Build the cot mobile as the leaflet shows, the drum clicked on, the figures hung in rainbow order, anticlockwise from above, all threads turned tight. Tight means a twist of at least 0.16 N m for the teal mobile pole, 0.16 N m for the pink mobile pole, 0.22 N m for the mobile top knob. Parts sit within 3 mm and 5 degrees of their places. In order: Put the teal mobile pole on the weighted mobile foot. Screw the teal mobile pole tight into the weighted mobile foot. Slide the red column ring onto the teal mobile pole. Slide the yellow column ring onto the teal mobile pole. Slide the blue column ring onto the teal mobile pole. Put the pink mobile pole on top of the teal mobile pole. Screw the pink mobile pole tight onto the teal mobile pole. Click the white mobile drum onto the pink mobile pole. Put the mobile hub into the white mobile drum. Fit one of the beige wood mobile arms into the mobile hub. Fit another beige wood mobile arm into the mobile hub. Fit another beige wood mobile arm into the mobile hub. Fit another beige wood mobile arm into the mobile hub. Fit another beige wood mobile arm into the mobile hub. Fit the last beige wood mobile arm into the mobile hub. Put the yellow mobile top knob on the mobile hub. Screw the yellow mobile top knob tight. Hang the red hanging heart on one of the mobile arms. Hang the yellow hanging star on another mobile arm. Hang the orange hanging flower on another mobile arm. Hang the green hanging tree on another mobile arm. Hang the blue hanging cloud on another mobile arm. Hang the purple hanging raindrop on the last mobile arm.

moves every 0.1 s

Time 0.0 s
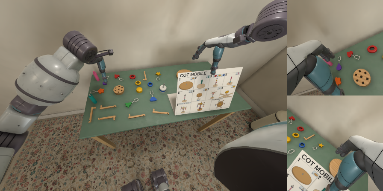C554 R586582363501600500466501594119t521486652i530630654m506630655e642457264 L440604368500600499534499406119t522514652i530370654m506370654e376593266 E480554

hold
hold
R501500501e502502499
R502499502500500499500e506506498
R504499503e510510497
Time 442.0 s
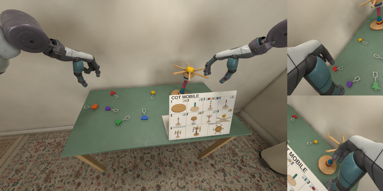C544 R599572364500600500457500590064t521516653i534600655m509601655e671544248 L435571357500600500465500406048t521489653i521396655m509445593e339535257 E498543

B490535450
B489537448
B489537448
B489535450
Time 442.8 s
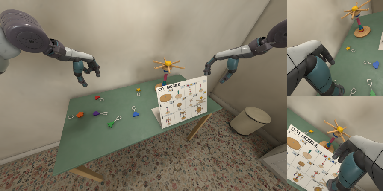C544 R599571364500600500457500590064t521516653i534600655m509601655e672544248 L435571357500600500465500406048t521489653i521395655m509445593e340535258 E498543

B498506491
hold
hold
hold
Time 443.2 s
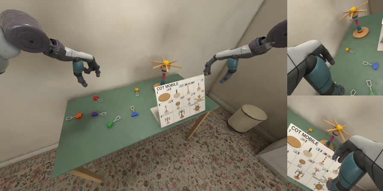C544 R599571364500600500457500590064t521516653i534600655m509601655e671544248 L435571357500600500465500406048t521489653i521395655m509445593e339535257 E498543

hold
hold
hold
hold
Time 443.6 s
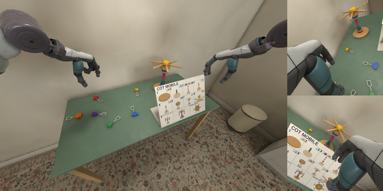C544 R599571364500600500457500590064t521516653i534600655m509601655e672544248 L435571357500600500465500406048t521489653i521396655m509445593e340535257 E498543

hold
Rt500499500i500502500
Rt500494501i498508501m499490497
Rt500484501i494518501m498468479
Rt500478500i492519500m499458456
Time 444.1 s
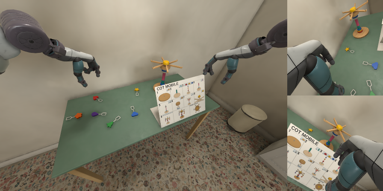C544 R599571364500600500457500590070t521505654i530614656m507577641e672544248 L435571357500600500465500406048t521489653i521396655m509445593e340535257 E498543

Rt500479498i491516498m500468450
Rt500486498i493512497m501486463
hold
Rm500499493
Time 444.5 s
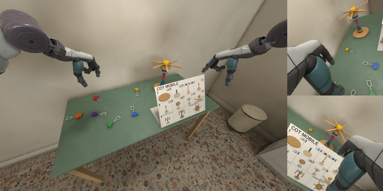C544 R599571364500600500457500590085t521487652i521629653m508554595e672544248 L435571357500600500465500406048t521489653i521395655m509445593e339535257 E498543

Rm500500497
R496500501t500507501i500497501
R489500502499502501500t500510501i500494502
R476502505499504502500t500512501i500491502
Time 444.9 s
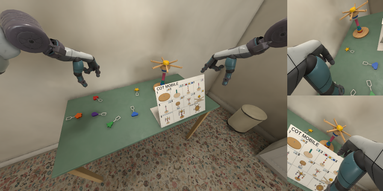C544 R596571364499600499459501591075t521495653i521625654m508554593e671544250 L435571357500600500465500406048t521489653i521396655m509445593e339535257 E498543

R462503508499506503500t500511500i500490501
R450506510498506503500t500511500i500490500
R445508510498507504500t500511500i500490500
R444510510499508505500t500509498i500490499e482510539
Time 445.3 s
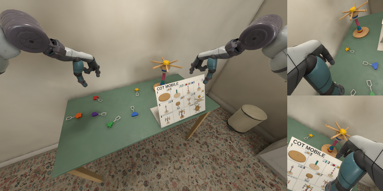C544 R576574368494600497468501595054t521508653i521611655m508554593e666548263 L435571357500600500465500406048t521489653i521395655m509445593e340535257 E498543

R444512509499508505500t501510492i500490497e481510538
R445514508499508505500t502511484i500490491e479512538
R445517508500508505500t503510482i502490487e478514536
R446519508500508505500t502507488i503491484
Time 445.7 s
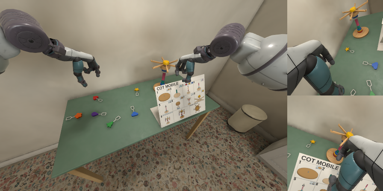C544 R557579371488599497478500597034t524522638i522598646m508554593e658553278 L435571357500600500465500406048t521489653i521396655m509445593e340535257 E498543

R446519508501508506500t501506495i503491489
R446521507501508506500t500506499i502491495
R447521507501508505500t499503500i500497499
R447523507501507505500t499504500i500496500e469520531
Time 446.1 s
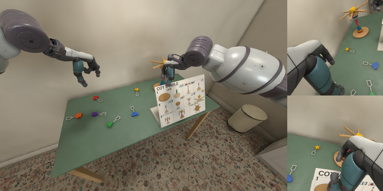C544 R534587374480598499489499599022t524528634i525587635m508554593e646561292 L435571357500600500465500406048t521489653i521395655m509445593e339535257 E498543

R448524508502507505500t500500501e467521529
R448525507502508505500t501503498i502490497m501500497e466523527
R449526507502508505500t500500499i500498500m501500500e463525526
R449526507502508505500t500502499e461526524
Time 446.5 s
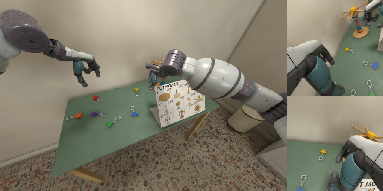C544 R510598378472596504501496600017t524530633i526582634m509554592e632570304 L435571357500600500465500406048t521489653i521395655m509445593e340535257 E498543

R449527507502507505500t500507499i500496499m500500499e460527522
R449527507502507505500t500500501i500501500m499500500e458527520
R449528507503508505500t500500501i500501500e456527518
R449528507503508505500m500500501e454526516
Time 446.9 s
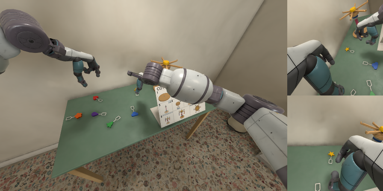C544 R492607380467594509510495599015t524533633i526582635m508554592e615581312 L435571357500600500465500406048t521489653i521396655m509445593e340535257 E498543

R449528507502508504500e453526514
R450528508502507504500e452526511
R450528509502508504500e450524509
R450529509502508504500e449523507
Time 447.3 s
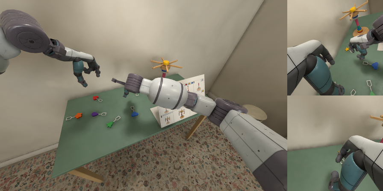C544 R469620384462591515523493597016t524532634i526583635m509554593e595591317 L435571357500600500465500406048t521489653i521396655m509445593e339535257 E498543

R450528509502508504500e448521506
R450529509502507503500e447520504
R449528510502507503500e446518502
R449527511502508503500e444515500
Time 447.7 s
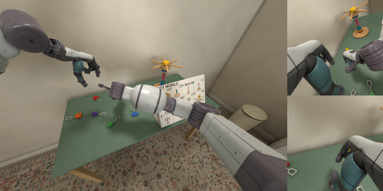C544 R448631388460589521532493594016t524532634i526583635m509554593e574598319 L435571357500600500465500406048t521489653i521396655m509445593e340535257 E498543

R449527512501508503500e443513498
R450526513501508503500e442511496
R450526514501507503500e441508495
R450525514500507503500e440502494
